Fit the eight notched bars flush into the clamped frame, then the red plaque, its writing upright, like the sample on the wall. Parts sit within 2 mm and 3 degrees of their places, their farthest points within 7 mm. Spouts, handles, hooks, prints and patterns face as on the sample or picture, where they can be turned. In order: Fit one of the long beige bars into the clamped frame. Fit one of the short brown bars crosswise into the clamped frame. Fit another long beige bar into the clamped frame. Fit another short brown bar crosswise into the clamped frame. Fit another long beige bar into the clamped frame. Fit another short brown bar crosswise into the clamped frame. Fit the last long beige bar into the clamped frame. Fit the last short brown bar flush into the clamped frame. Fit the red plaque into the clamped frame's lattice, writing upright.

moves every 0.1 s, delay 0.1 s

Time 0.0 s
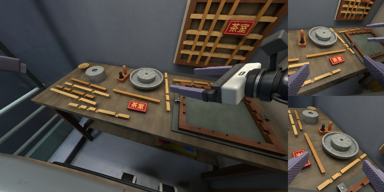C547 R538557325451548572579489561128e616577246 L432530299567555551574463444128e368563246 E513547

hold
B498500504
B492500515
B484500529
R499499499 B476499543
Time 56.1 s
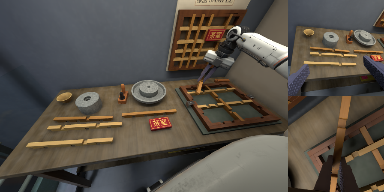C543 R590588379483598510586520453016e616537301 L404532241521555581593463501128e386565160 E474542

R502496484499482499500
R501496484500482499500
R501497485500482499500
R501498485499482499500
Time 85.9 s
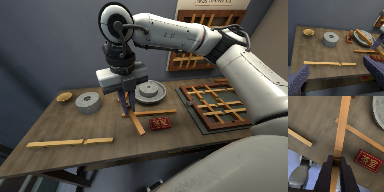C543 R488574308499600500589500545016e559522327 L404532241521555581593463501128e386565160 E474542

R531498497500518499500
R531498498500519500500
R532498498499519500500
R531499499500518499500
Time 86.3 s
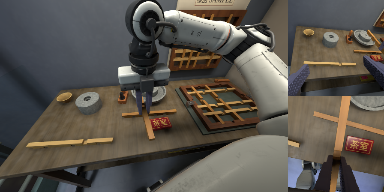C543 R501573307500600500598500518016e573521325 L404532241521555581593462501128e386565160 E474542

R531499500500518499500
R531500501500519499500
R531500501500519500500
R531500502500518500500
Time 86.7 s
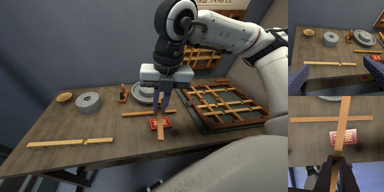C543 R515573307500600500599500489016e587523320 L404532241521555581593462501128e386565160 E474542

R531500503500518499500
R530501503500518499500
R530502503500519500500
R531502504500519500500
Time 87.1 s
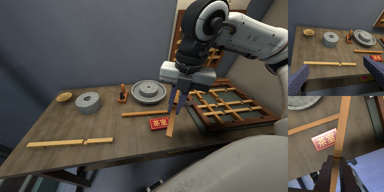C543 R529573308500600500592500461016e601526313 L404532241521555581593462501128e386565160 E474542

R531501505500518499500
R530502506500518499500
R530502507500519499500
R530502508500519499500
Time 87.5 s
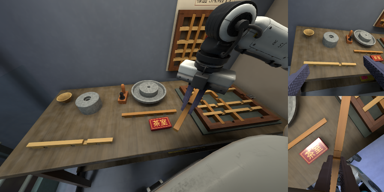C543 R543574310500600500577500437016e614531303 L404532241521555581593462501128e386565160 E474542

R530503508500518500500
R529503508500518500500
R530503509500519499500
R530503510500519499500
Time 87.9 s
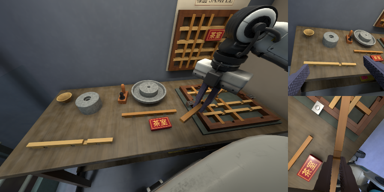C543 R556575313499600500556500417016e623536292 L404532241521555581593463501128e386565160 E474542

R530504511500518499500
R530504511501518499500
R529504512501519500500e508509481
R529504512500519500500e505509484
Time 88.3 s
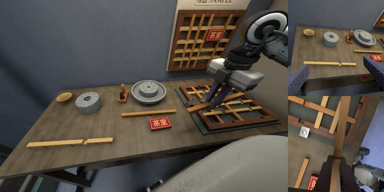C543 R569577318500600500530500405016e628539282 L404532241521555581593463501128e386565160 E474542

R529504513500518499500e504507487
R529504514500518499500e504505488
R529505514500519499500e504502489
R529506515501519499500e505497487
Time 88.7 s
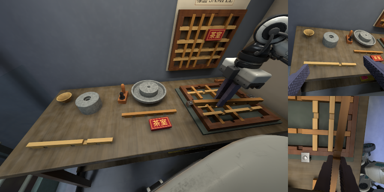C543 R582579324499600499502499400016e630542275 L404532241521555581593463501128e386565160 E474542

R528505516501518499500e504495489
R528505516500518500500e503492493
R529506517500519500500e503493496
R529506518501519499500
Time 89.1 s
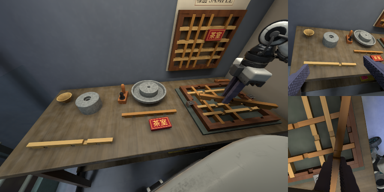C543 R595582331499600499473499404016e632540271 L404532241521555581593463501128e386565160 E474542

R528506519501519499500
R528506519501518499500
R528507519500518499500
R528508520500519500500
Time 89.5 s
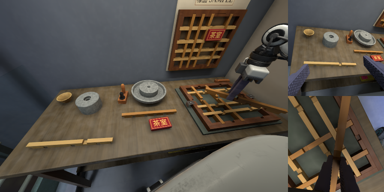C543 R608584339500600500447500415016e632539271 L404532241521555581593463501128e386565160 E474542

R528508521501519500500
R528508522501518499500
R528508523500518499500
R527509523500519499500
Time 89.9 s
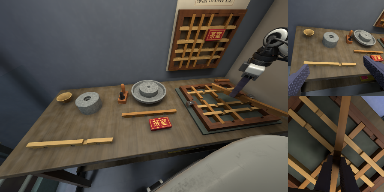C543 R620588348499600500425499434016e630538276 L404532241521555581593463501128e386565160 E474542

R527510524501519499500
R527510524501518499500
R528511525501518499500
R526513525501518499500
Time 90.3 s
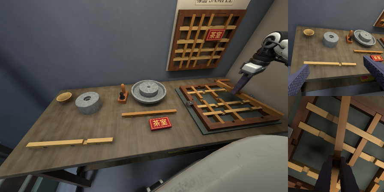C543 R632592359499600500409499458016e626538285 L404532241521555581593463501128e386565160 E474542

R524515524500517499500
R519515519500513499500
R512514513501508499500
R506509506
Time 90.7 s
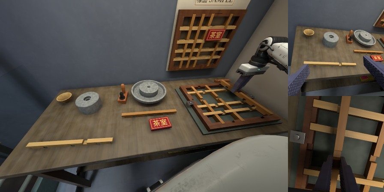C543 R642599368499600500402499482016e619539298 L404532241521555581593463501128e386565160 E474542

hold
R500500501500500500500
hold
hold
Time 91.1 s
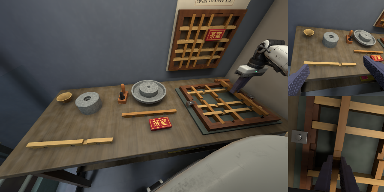C543 R644601370500600501401500485016e617539300 L404532241521555581593463501128e386565160 E474542

R499499499
R499500499500501500500
R499503499
R499507500
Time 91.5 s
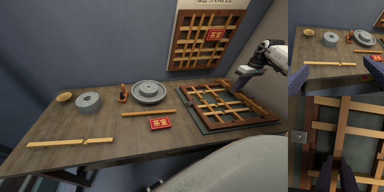C543 R644601370500600501401500486016e617539299 L404532241521555581593463501128e386565160 E474542

R500508500
R500507500
R500508500
R500509501
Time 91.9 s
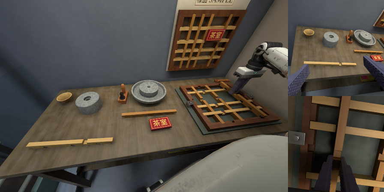C543 R644604370500600501401500486016e618540300 L404532241521555581593462501128e386565160 E474542

R501510501
R501511501
R501512501
R501513501
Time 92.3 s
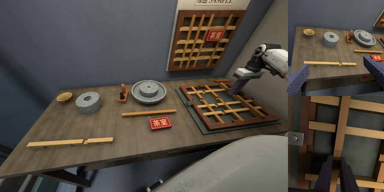C542 R644605370500600500401500486016e618541300 L404532241521555581593462501128e386565160 E474542

R501514501
R501517501
R501518501
hold
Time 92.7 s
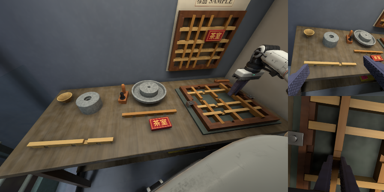C542 R644606371500600501401500486017e618541301 L404532241521555581593462501128e387565161 E474542

hold
hold
R500504500
R500501500500501500517
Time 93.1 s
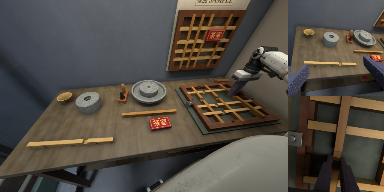C542 R644608370500600501401500486016e617541300 L404532241521555581593462501128e386565160 E474542

R500500500
hold
hold
hold
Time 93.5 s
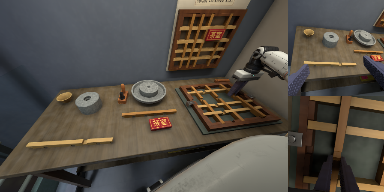C543 R644608370500600501401500486016e618541299 L404532241521555581593463501128e386565160 E474542

R500500500500500500500
R500498500
R500489500
R500479498
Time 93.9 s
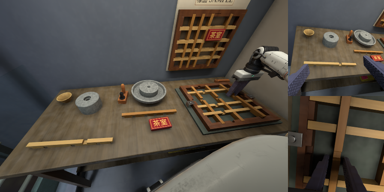C543 R644608370500600501401500486033e618541299 L404532241521555581593463501128e386565160 E474542

R501479488497500500500
R503484477495500499467
R505489470494500499500
R506493466493500499500
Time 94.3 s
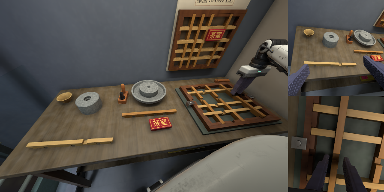C543 R644599365501600497401501486033e620539296 L404532241521555581593463501128e386565160 E474542

R505497465492500499500
R504499465492499499500
R505499465492499500500
R505500466492500500500
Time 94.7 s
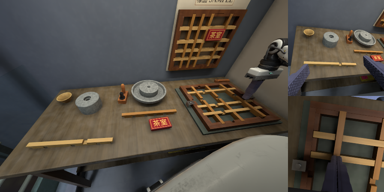C543 R647597350503599486401501485000e626538286 L404532241521555581593463501128e386565160 E474542

R504502470493500499500e507502485 Le500501500
R503503475494500499500
R502502486
hold
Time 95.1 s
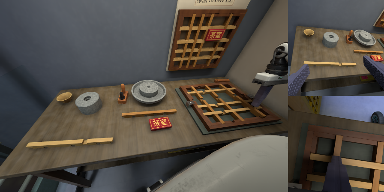C543 R649598337505597477401501485000e629538279 L404532241521555581593463501128e386565160 E474542

hold
hold
R500503500
R500507500
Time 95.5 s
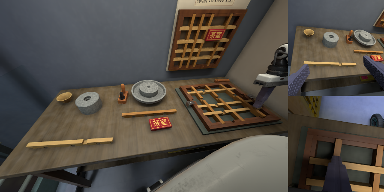C543 R649598335504597476401501485000e629538279 L404532241521555581593463501128e386565160 E474542

R500508500
R500508500
R500508500
R500510500
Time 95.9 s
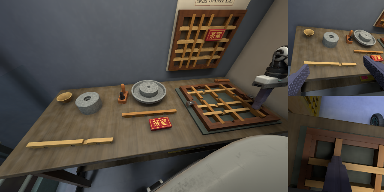C543 R649600335505597476401501485000e629538279 L404532241521555581593463501128e386565160 E474542

R500511500
R501512500
R500506501
R500505501
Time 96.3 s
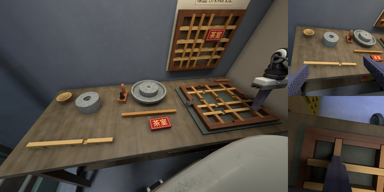C543 R649603335504597476401501485000e629538278 L404532241521555581593463501128e386565160 E474542

R500507501
R500508501
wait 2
R500504501
R500498501500500501539
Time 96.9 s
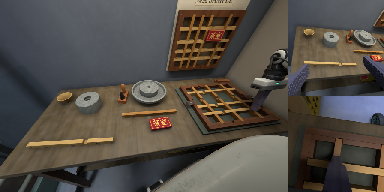C542 R650603336505597476401501485000e630538279 L404532241521555581593462501128e386565160 E474542

R497488500500498501500
R493478499500495500500
R484477497501490500500
R476483496501485500500
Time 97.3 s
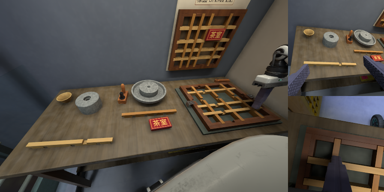C543 R648598335505597476402501482000e630538278 L404531241521555581593463501128e386565160 E474542

R472488495500483500500
R470491494500482501500e504503491
R470493495501481501500e502502492
R471495495500482501500e501496493
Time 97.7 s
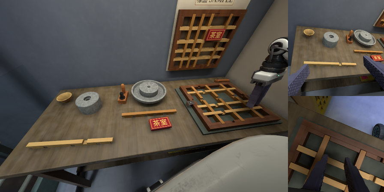C543 R636592333511597479409501458039e631538273 L404532241521555581593463501128e386565160 E474542

R471496495500482502500e501491494
R470496495500482502500e501490493
R470496495500482501500e500490497
R470497495500482501500e500490497
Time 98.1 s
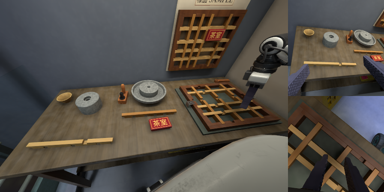C543 R623590331515598484425501434039e632535270 L404532241521555581593463501128e386565160 E474542

R470497495500482502500e499488499
R470498495500482502500e499490500
R470498495501482501500e499497502
R470498496501482501500e499503505
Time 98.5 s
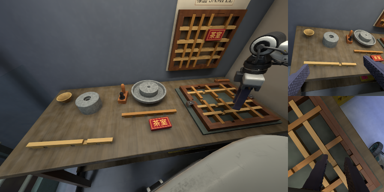C543 R610588328518598489447500415039e632530269 L404532241521555581593463501128e386565160 E474542

R470498495500482502500
R470498495500482502500
R470499495500482502500
R470499495499482501500
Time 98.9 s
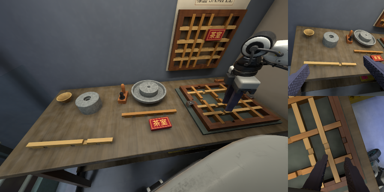C543 R596587326519598496472501404039e631531272 L404532241521555581593463501128e386565160 E474542

R470499496499482501500
R469500496500482502500
R469500495500482502500
R470500494500481501500
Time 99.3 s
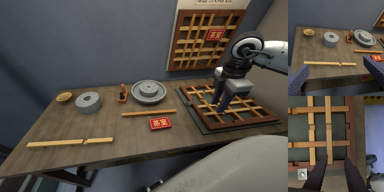C543 R583587324518598500500500400039e629534278 L404532241521555581593463501128e386565160 E474542

R470500495499481501500
R469499495499482501500
R469500495499482502500
R469500495500482502500
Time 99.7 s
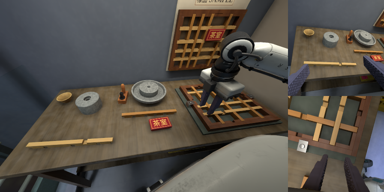C543 R571587322516599504525500403039e625537288 L404532241521555581593463501128e386565160 E474542

R469500495500482501500
R469500495499482501500e482506526
R469500495499482501500e481504525
R469501494499482501500
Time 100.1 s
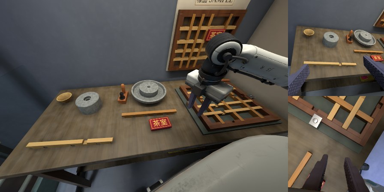C543 R555587319512599508554500416039e618541299 L404532241521555581593463501128e386565160 E474542

R469501494499482501500
R469501494499482501500e478502522
R469501494499482501500e478495520
R469500494499482501500e478491518 Le500499500
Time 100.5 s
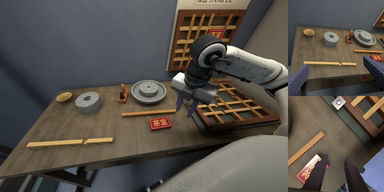C543 R542587317509599510575500434039e607543310 L404532241521555581593463501128e386565160 E474542

R469501494499482501500e478489517
R469501494499481501500e478487515 Le500500500
R469501494499481501500e478488514
R469501494499482501500e474494514
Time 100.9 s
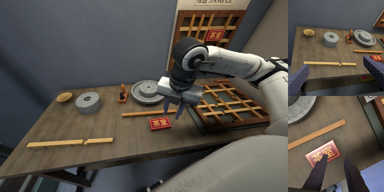C543 R528588314505599510591499458039e597538318 L404532241521555581593463501128e386565160 E474542

R469501495499482501500e473497513
R469502494498482501500e472500512
R469501494499482501500e473500511
R469501494499482501500e473496509
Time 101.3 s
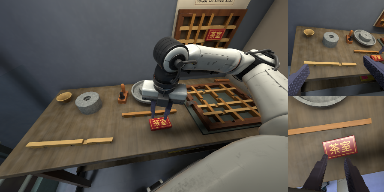C543 R514588311502600509599499485039e584536324 L404531241521555581593463501128e386565160 E474542

R470502494499482500500
R470502494499482500500
R469502493499482501500
R469502493499482501500
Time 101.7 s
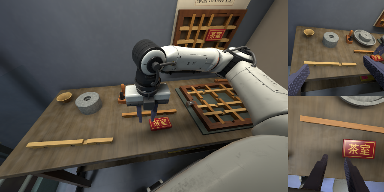C543 R501589309500600508599499513039e571535327 L404532241521555581593463501128e386565160 E474542

R469502494499481500500
R470502494499481500500
R470502494499482500500
R470503493499482500500
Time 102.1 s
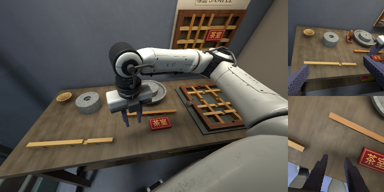C543 R487590306498600506591499541039e557536329 L404532241521555581593463502128e386565160 E474542

R470503493499482500500
R470503494499482500500
R469503494500482500500
R469503494500482501500
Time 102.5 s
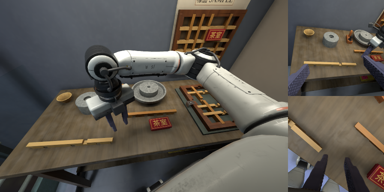C543 R474591303498600503576499564039e544537328 L404532241521555581593463502128e386565160 E474542

R470503494499482500500
R471503494499482500500
R470504494500482500500
R470504494500482500500
